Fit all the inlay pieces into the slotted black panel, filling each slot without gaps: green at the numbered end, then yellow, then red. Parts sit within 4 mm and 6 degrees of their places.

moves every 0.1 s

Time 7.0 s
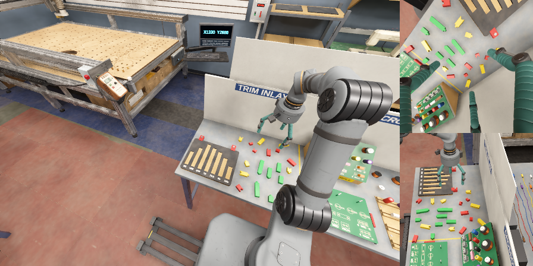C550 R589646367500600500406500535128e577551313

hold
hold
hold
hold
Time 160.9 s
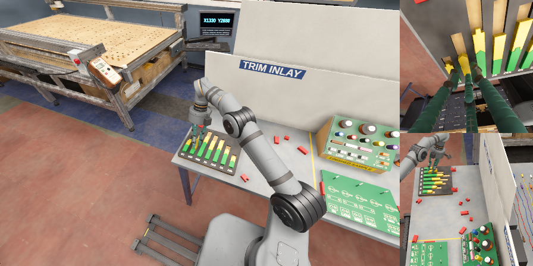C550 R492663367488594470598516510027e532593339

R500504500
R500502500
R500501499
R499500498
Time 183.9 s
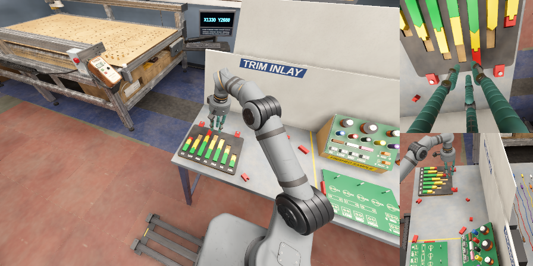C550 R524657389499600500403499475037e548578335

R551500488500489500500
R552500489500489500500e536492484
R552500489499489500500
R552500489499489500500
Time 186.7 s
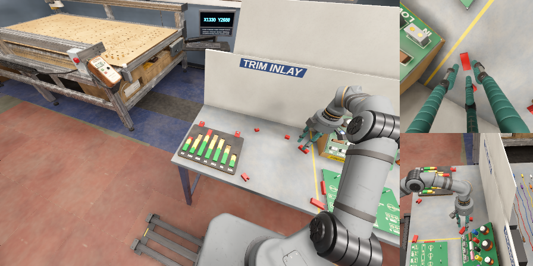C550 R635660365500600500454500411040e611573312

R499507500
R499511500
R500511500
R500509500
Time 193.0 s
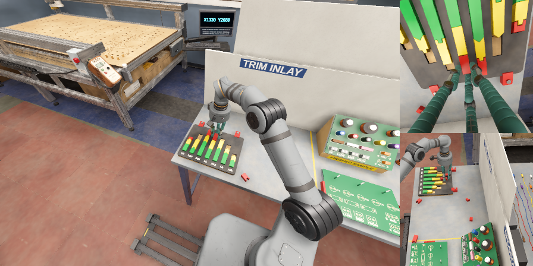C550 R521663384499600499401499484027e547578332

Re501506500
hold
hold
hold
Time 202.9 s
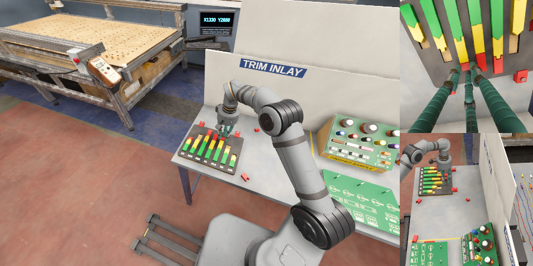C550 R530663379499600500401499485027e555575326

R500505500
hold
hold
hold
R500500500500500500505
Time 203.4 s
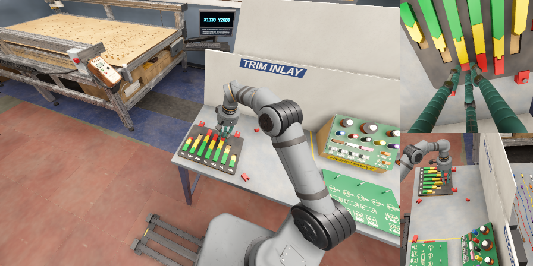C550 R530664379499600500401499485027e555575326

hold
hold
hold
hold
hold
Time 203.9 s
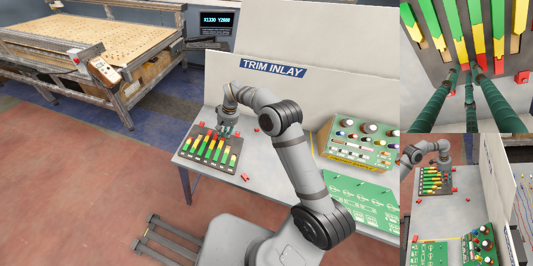C550 R530664379499600500401499485032e555575326

R500496500
R500490500
R501485499500499500500
R502483496500498500500
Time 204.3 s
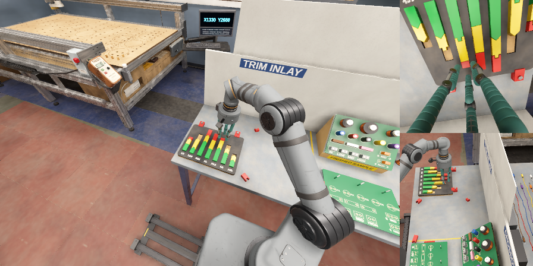C550 R531659378498600500401498484032e555573326

R505488485500493500500
R509494473500487500508
R514498461500480500500
R517499453500476499500
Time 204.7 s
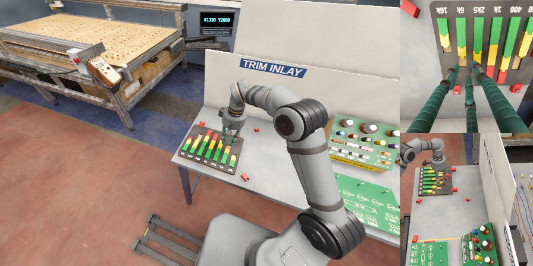C550 R535657365499600500408499461040e559567316

R518499449500475499500
R518500448499474500500e518482456
R518500448499474500500
R518500449499475500500
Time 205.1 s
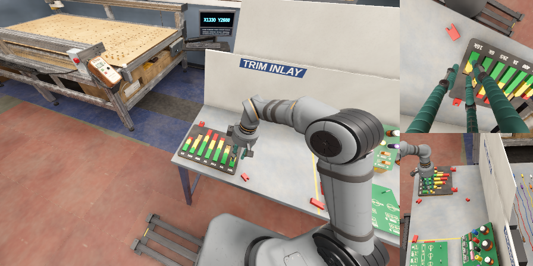C550 R543656342499600501430500429040e567558296

R516502454499477499500
R514504461499480499500
R510506472498486500500
R506507483498492500500
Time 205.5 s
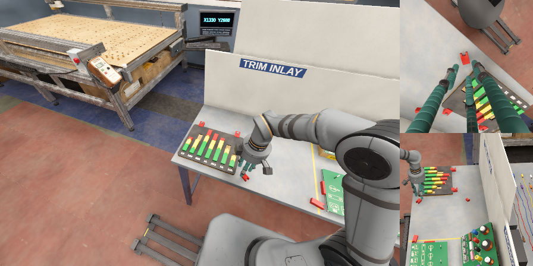C550 R549658327499600500451500413040e571552283

R503505492499496500500
R501503497
hold
hold
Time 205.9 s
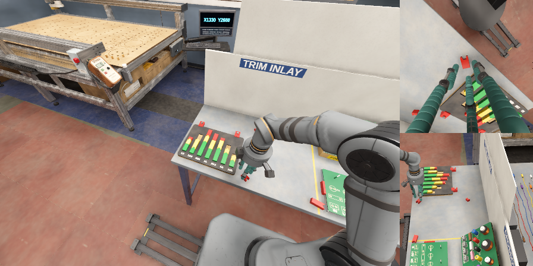C550 R549659325499600500453500412040e572552282

hold
R500501500
R500504500
R500508500
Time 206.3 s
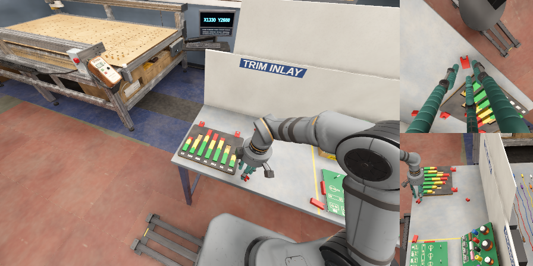C550 R549661326499600500453500412040e571552282

R500511500
R500511501500499499500
R500509500
R500506500500500500500
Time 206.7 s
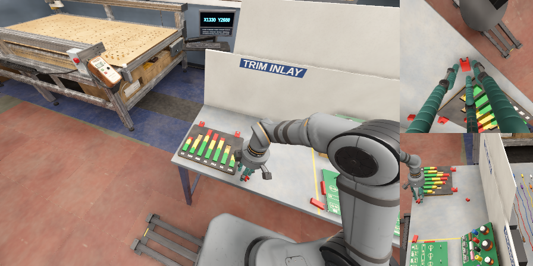C550 R549665326500600500454500411040e570554284

R500503500
hold
R500500500
R500500500500500500484
hold
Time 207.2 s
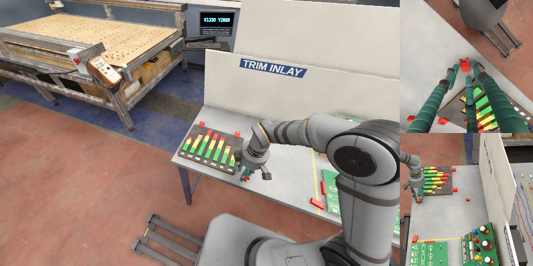C550 R549666326500600500453500412038e570554285

hold
hold
hold
hold
hold
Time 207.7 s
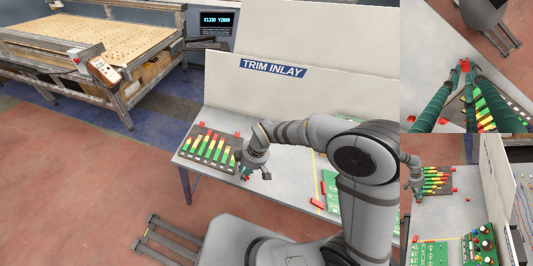C550 R549666326500600500453500412027e570554285

R500497500
R500493500
R500488500
R500484500
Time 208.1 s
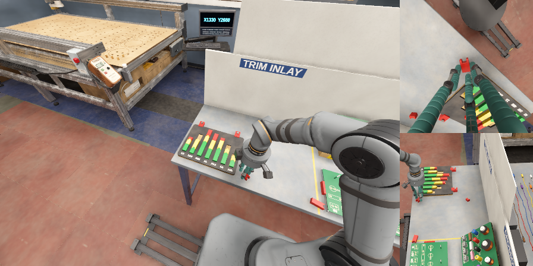C550 R549662326500600500453500412027e571553284

R500487500
R500492500
hold
hold
hold
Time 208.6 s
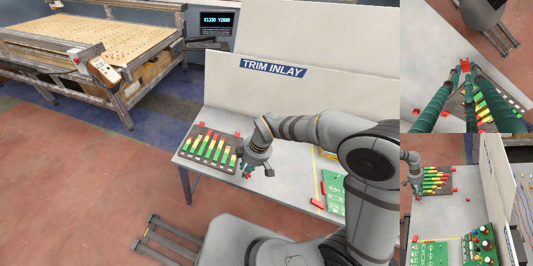C550 R549659326500600500453500411027e572551282

R499498503500502500500
R498496509500505500500
R494494520500513500500
R491493532499521500500
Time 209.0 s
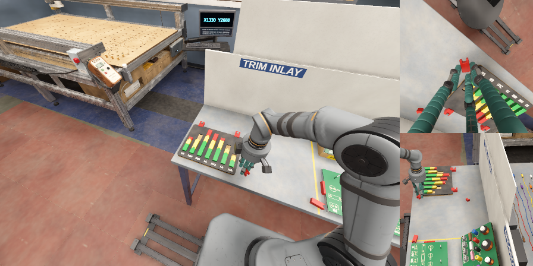C550 R548657330500600500445500417027e571552285

R488494541499526500500
R486497546500529500500
R486499547501530500500e488519535
R487500546501530500500e488522534
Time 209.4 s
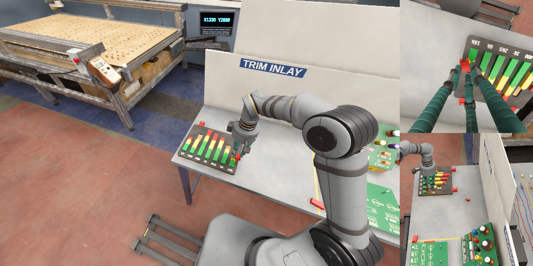C550 R542655349499600498415499447027e566559301

R488501541501527500500
R490501534501523500500
R493503525501517500500
R495505516501510500500
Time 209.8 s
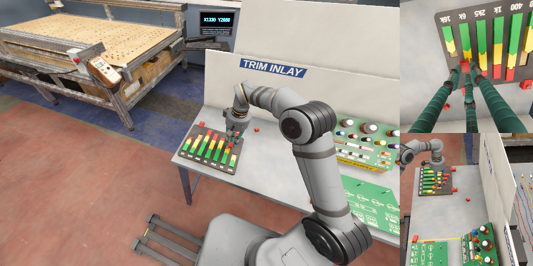C550 R538656364499600498402499481027e562566313

R497506508501505500500
R499505503
R500503501
R500502499
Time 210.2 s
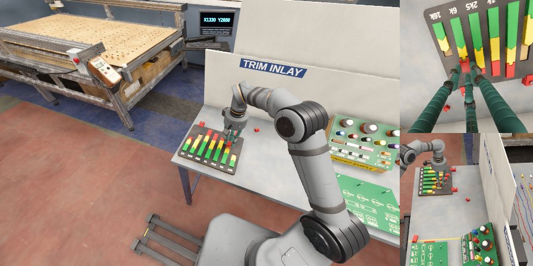C550 R537658367499600499401499485027e561568316

hold
hold
hold
R500501500
R500502500501499500500
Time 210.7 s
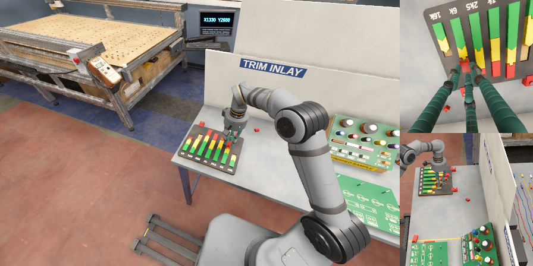C550 R537658367499600499401499485027e561568315

R500503500
R500505500
R500508500
R500509500
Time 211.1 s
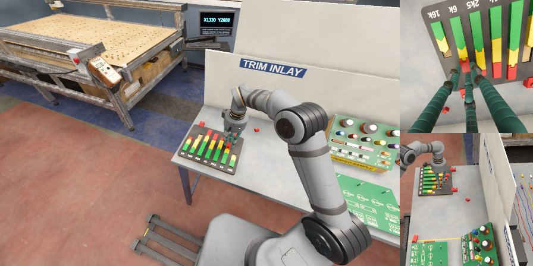C550 R537661367499600500401499484027e561569315

R500507500
R500506500
R500504501
R500502500
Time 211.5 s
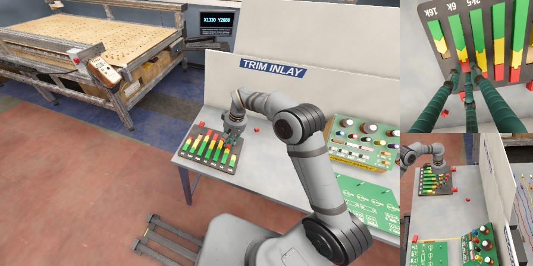C550 R537664367499600500401499484027e561570316

R500501500
hold
hold
R500500500500500500505
hold
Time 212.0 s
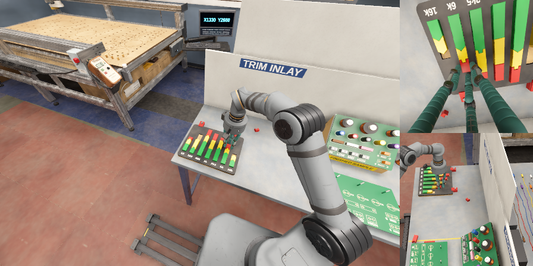C550 R537664367499600500401499484027e561570316

hold
hold
hold
hold
R500496500
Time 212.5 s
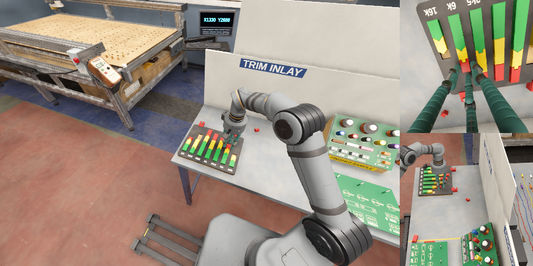C550 R537664367499600500401499484032e561570316

R500491500
R501486500
R502483498500499500500
R509487492499495500500
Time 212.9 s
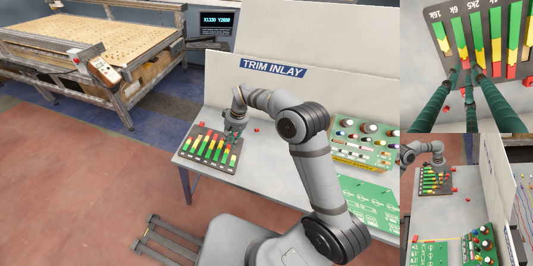C550 R537658366499600500401499483032e561567314

R517493485499492500508
R527498477500488500500
R534499470500484499500
R538499466499482499500
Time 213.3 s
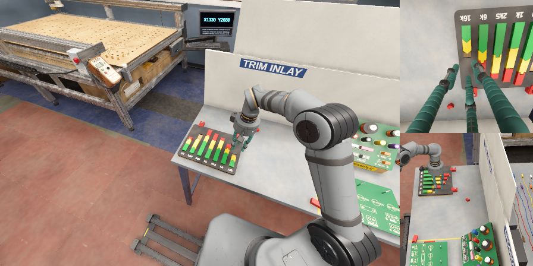C550 R548656357500600500406500466040e568562305

R538500466499481499500
R539501466498481499500
R539500466498482499500
R539500466498482499500e519490469
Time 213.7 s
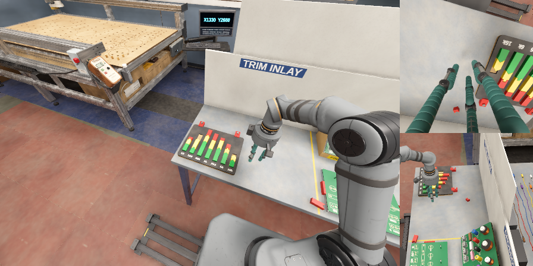C550 R566656342501600499420500441040e578555292

R539500465498482499500e518491470
R539500465498482499500e517490471
R538500467498482499500e515492472
R538500467498482499500
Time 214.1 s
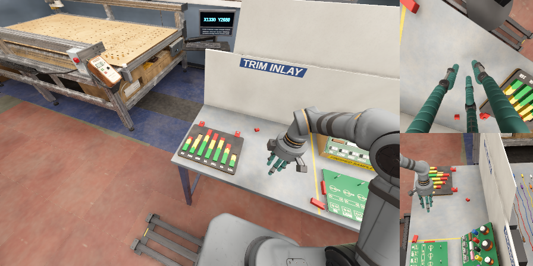C550 R583656327502600498439500421040e585551278

R539500466498481499500
R539500466498482499500
R539500466498482499500
R538500466498482499500
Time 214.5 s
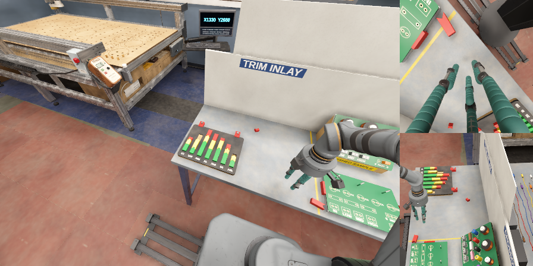C550 R600657312504600497464499407040e591548266

R537500467498482499500
R533502471498484499500
R527504476498487499500
R519506484499491499500
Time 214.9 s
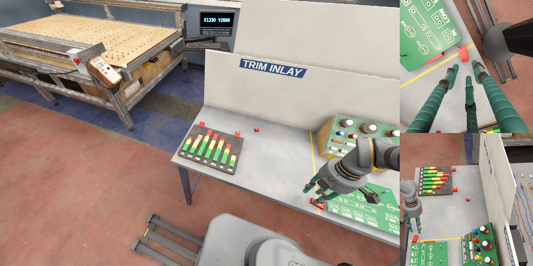C550 R615657299505600496487497401040e595547258

R512506491499495499500
R506504496
R501502499500499500500
R500501500
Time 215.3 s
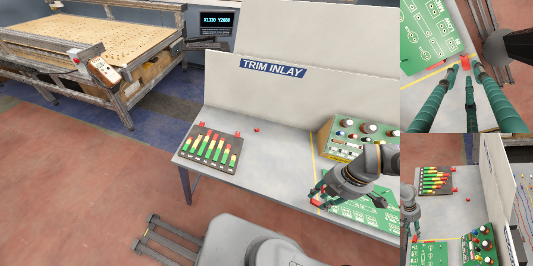C550 R618659296506600496492496400040e597547257

hold
hold
hold
R499502500
R499504501499500500500
